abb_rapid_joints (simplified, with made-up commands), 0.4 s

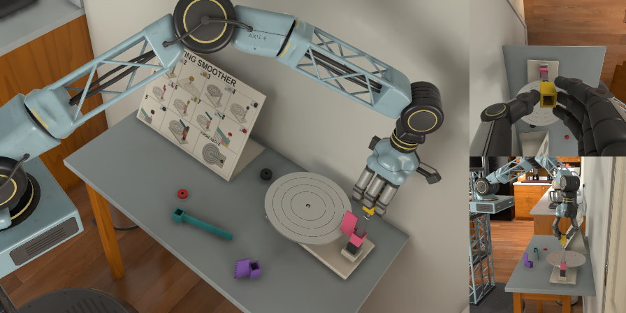R joints 10 62 -45 63 -143 -73 -59, 770 -449 1085, -9 -1 -100, -99 -13 9, 25, tips 0 -25 176, 30 20 178, 0 23 179, -30 21 178. Torso joints 639. Base. Camera 16 -740 2026, 45 48 -76, 77 -64 6
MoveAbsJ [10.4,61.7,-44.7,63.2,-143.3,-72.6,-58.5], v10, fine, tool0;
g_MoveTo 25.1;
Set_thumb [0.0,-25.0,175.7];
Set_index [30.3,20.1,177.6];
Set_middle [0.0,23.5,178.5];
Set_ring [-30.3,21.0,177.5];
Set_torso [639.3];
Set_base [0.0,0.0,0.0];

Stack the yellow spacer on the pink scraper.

MoveAbsJ [11.2,63.7,-44.4,61.5,-143.1,-73.2,-58.2], v60, fine, tool0;
g_MoveTo 10.3;
Set_thumb [0.0,-21.1,174.7];
Set_index [30.3,20.3,177.6];
Set_middle [0.0,17.8,176.8];
Set_ring [-30.3,20.9,177.6];
Set_base [-0.2,0.0,0.0];
